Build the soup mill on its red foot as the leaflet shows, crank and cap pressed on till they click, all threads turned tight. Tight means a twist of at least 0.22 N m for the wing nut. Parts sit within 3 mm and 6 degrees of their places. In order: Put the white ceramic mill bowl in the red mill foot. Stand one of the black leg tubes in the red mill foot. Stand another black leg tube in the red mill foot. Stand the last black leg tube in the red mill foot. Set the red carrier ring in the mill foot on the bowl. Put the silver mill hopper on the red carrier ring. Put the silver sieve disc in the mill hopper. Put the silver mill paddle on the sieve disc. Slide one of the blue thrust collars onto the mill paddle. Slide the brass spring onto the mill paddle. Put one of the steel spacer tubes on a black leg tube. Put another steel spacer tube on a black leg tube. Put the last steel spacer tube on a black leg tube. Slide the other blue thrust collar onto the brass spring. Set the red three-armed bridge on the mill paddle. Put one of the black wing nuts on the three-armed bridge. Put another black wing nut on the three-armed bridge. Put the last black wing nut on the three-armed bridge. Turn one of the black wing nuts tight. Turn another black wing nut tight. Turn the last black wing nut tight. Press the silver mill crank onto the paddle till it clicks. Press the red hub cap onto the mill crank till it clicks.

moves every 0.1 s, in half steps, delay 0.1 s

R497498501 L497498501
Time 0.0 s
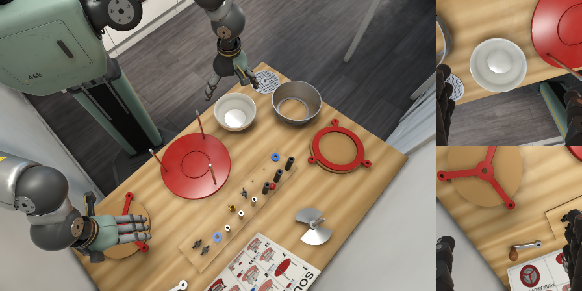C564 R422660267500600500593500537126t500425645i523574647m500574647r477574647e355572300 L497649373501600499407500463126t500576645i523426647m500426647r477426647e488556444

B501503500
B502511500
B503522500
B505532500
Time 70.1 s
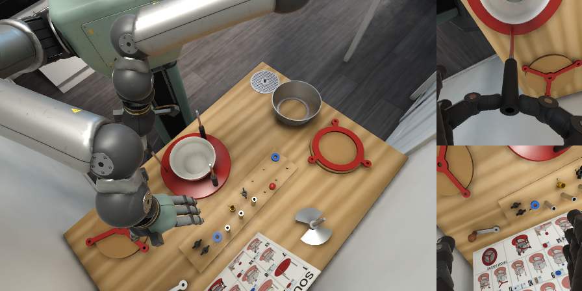C564 R458642273500600501593500537126t500425645i523574647m500574647r477574647e393557312 L435644328473596495520500402014t500517628i523422645m500485630r477422645e522563361

L499510502
L499510504
L499506504
hold
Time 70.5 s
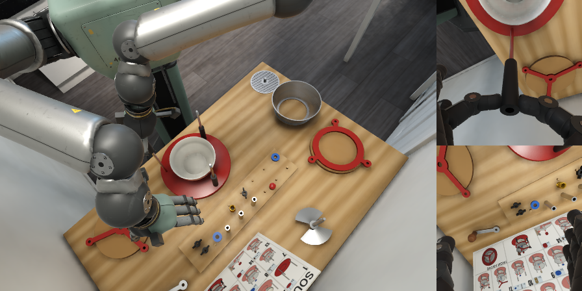C564 R458642273500600501593500537126t500425645i523574647m500574647r477574647e393557312 L435646328473596495520500402014t500517628i523422645m500485630r477422645e522564360

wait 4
L501498503
hold
hold
L499522502499500504500
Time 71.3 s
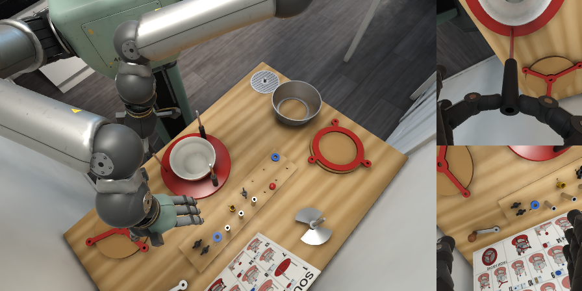C564 R458642273500600501593500537126t500425645i523574647m500574647r477574647e393557312 L435646328473596495520500402014t500517628i523422645m500485630r477422645e523564360

L499544502498500506500
L501556503498500508500
L501560503497500510500
L501562503498498512500e525550495
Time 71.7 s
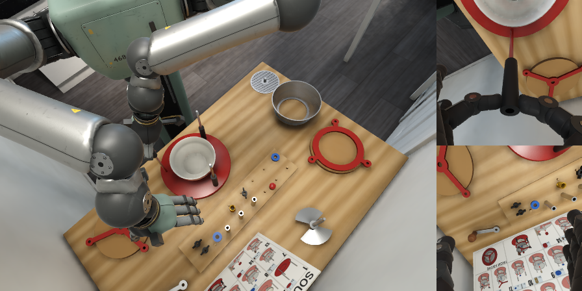C564 R458642273500600501593500537126t500425645i523574647m500574647r477574647e393557312 L435658328468595493520500402014t500517629i523422645m500486630r477422645e527574358

L499562502498500512500
L501562503497500510500
L501562503497500510500
L501562503497500510500
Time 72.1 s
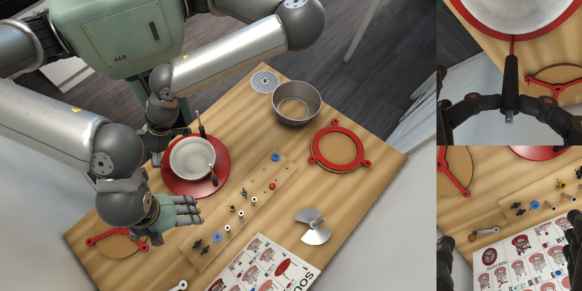C564 R458642273500600500593500537126t500425645i523574647m500574647r477574647e393557312 L435670328462592492520500402014t500517629i523422645m500486630r477422645e530582357

L501562503497500510500
L501562503496500511500
L501560503496500511500e518554508
L501552503498500508500
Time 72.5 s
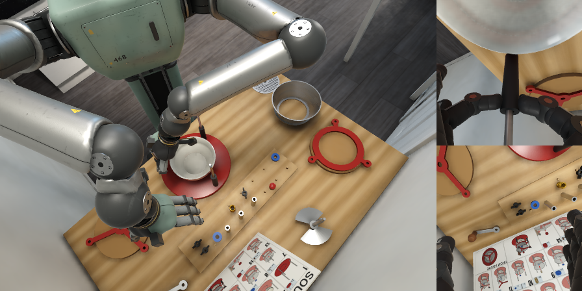C564 R458642273500600501593500537126t500425645i523574647m500574647r477574647e393557312 L435684328454588490520500402014t500517629i523422645m500486630r477422645e534595357

L499540502500500506500t500494497m500510495
L500524500
L499506502499500502500
L499498502
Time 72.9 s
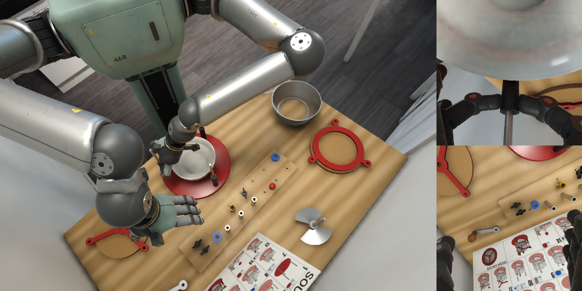C564 R458642273500600500593500537126t500425645i523574647m500574647r477574647e393557312 L435691328451587490520500402014t500517629i523422645m500486630r477422645e537602358

hold
Lt500495498m500508497
Lt500498499m500503499
Lt500501500m500499500
hold
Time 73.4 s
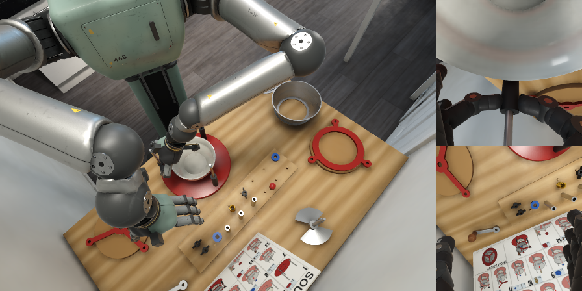C564 R458642273500600500593500537126t500425645i523574647m500574647r477574647e393557312 L435691328451587490520500402014t500517629i523422645m500486630r477422645e537602358

Lt500502500m500499500
Lm500499500
Lt500504500m500497500
Lt500506500i500492496m500493500r500492496
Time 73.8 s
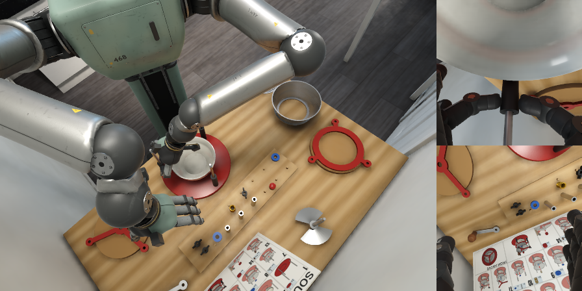C564 R458642273500600501593500537126t500425645i523574647m500574647r477574647e393557312 L436691328451587490520500402017t500519629i523422645m500484630r477422645e537602358

Lt500506500i500486492m500493500r500486492
Li500483489r500486492
Li500487491r500487491
Li500489492r500488491
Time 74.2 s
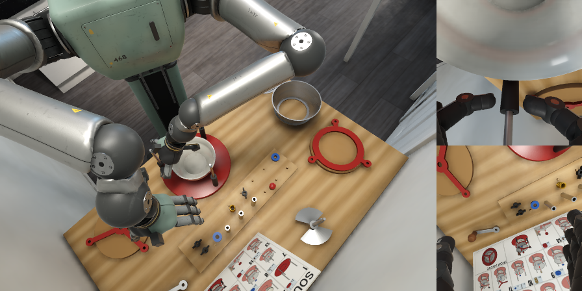C564 R458642273500600501593500537126t500425645i523574647m500574647r477574647e393557312 L435691328451587490520500402029t500524628i523410639m500477630r477411639e537602358

Lr500491493
Li500494496r500494495
L501496503
L511478504
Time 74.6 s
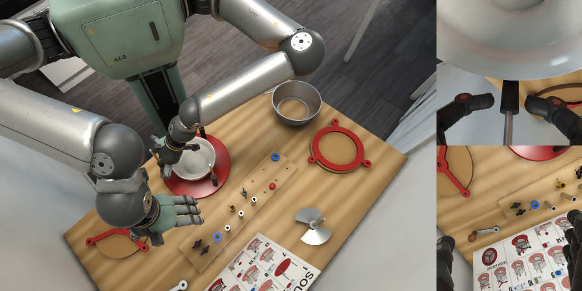C564 R458642273500600501593500537126t500425645i523574647m500574647r477574647e393557312 L435691328451587490520500402031t500526629i523398630m500477630r477399630e537602359

L522460505
L523454507i500498498
L521460507
L511476504
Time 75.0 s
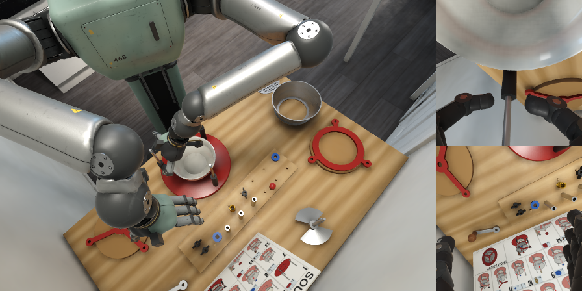C564 R458642273500600501593500537126t500425645i523574647m500574647r477574647e393557312 L439684329451586490520500402031t500526629i523399631m500477630r477398629e540598362

hold
L499498502
hold
Lt500500501m500499501
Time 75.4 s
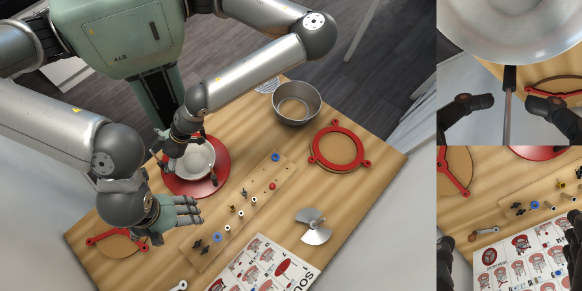C564 R458642273500600501593500537126t500425645i523574647m500574647r477574647e393557312 L441681329451587490520500402031t500526629i523399631m500477630r477398629e542596364

Lt500506506i500502501m500494506r500503503
Lt500519515i500510508m500478515r500512510
Lt500536517i500520513m500462516r500522515
Lt500541510i500517510m500458509r500525514
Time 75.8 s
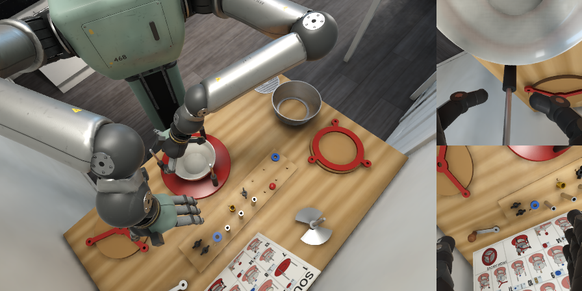C564 R458642273500600500593500537126t500425645i523574647m500574647r477574647e393557312 L441681329451587490520500402056t500536639i523406637m500462642r477404635e542596364

Lt500530504i500512506
Lt500519499i500503501m500486499
Lt500509498i500498498r500503501
Li500496497m500499500
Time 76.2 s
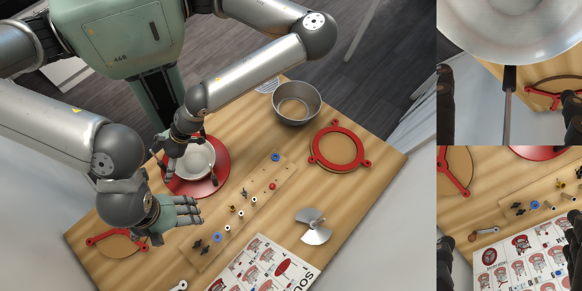C564 R458642273500600500593500537126t500425645i523574647m500574647r477574647e393557312 L441681329451587490520500402126t500573646i523426648m500426647r477425646e542596364

R494498500 L501496503t500500499i500501498m500502500r500503501
R473498492 L518484502499502497500t500496499i500505498m500506500r500506500
R449498482 L542468501500504494500t500492500i500508498m500508500r500509500
R427498473 L559454500502506492500t500490500i500508498m500510500r500510500e530452539
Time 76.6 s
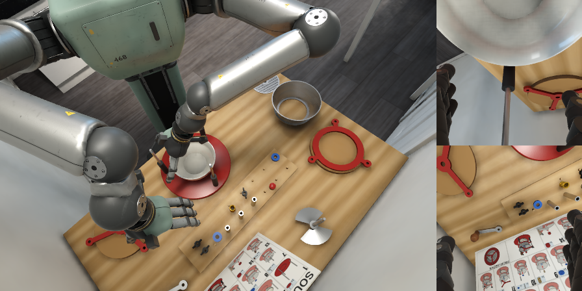C564 R455642271500600500593500537126t500425645i523574647m500574647r477574647e391557311 L444679329452587490519499402124t500572645i523431648m500430647r477430647e543595365

R415500469 L570446499502508492500t500490500i500508499m500510500r500510500
R426500475 L573442500501508492500t500492500i500509500m500510500r500511500
R447498481 L575440501501508492500t500493500i500510500m500510500r500511500
R473498492 L577442501501508492500t500494500i500511500m500510500r500511500
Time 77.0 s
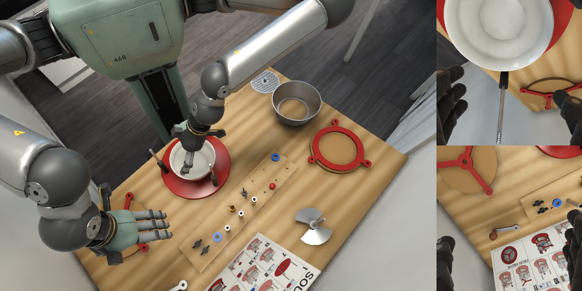C564 R439642265501600501593499537126t500425645i523574647m500574647r477574647e379557309 L460667329457590493514499401101t500561646i523442647m500443647r477443647e549585375

R492498499 L580444500501508492500t500493500i500511500m500511500r500511500
L582454499501508490500t500493500i500511500m500511500r500512500
L586468500501508490500t500492499i500511500m500511500r500512500e509472537
L586492500501510490500t500491499i500512500m500511500r500512500
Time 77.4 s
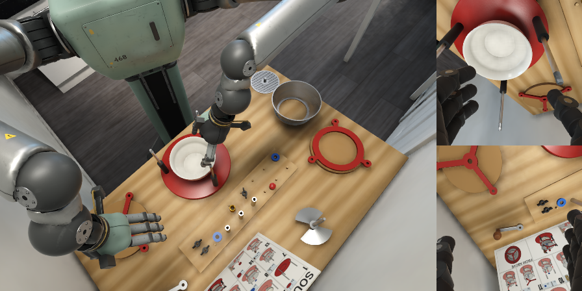C564 R437642264500600500593500537126t500425645i523574647m500574647r477574647e376557309 L478657329462593496508499400081t500554646i523455647m500455647r477457647e554578386

L588512501501510490500t500491500i500512500m500511500r500511500
R497500501 L588528501501510490500t500490500i500512500m500511500r500511500
L589534499501510490500t500490500i500505500m500505500r500505500
L588536501499508489500t500490500i500505500m500506500r500504500
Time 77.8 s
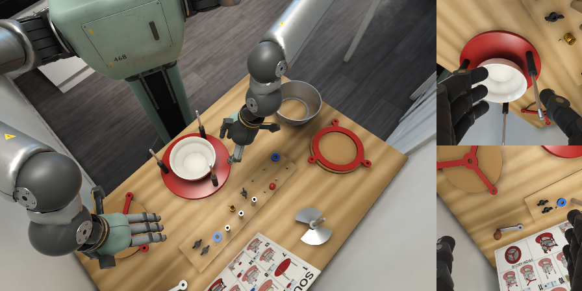C564 R437642264500600500593500537126t500425645i523574647m500574647r477574647e377556309 L498660329468595499500499400058t500544645i523469647m500468647r477470647e557577393

L586534500499508489500t500490500i500504500e505504510
L585534502499510489500t500489500r500502500e503502505
L586532500499510489500t500497499i500503499m500503499r500503499e503506503
L584534499499508489500t500495499i500504499m500504499r500504499e504508501
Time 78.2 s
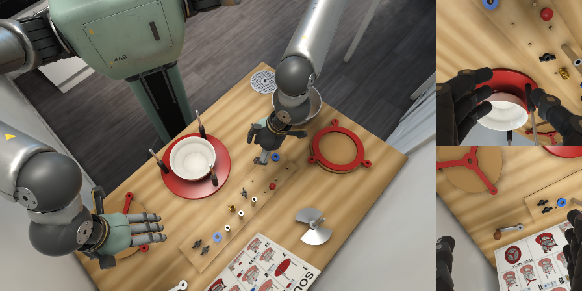C564 R437642264500600500593500537126t500425645i523574647m500574647r477574647e376557309 L518668329475597501493499400043t500533645i523473647m500472647r477472647e559578396

L586534500499508489500t500497500i500500499m500501500r500501500
L586534500497510489500t500498500i500500501
L586534500497510489500t500494499i500501500m500502500r500501500
L585534502497508489500t500498500i500499500m500499500r500499500
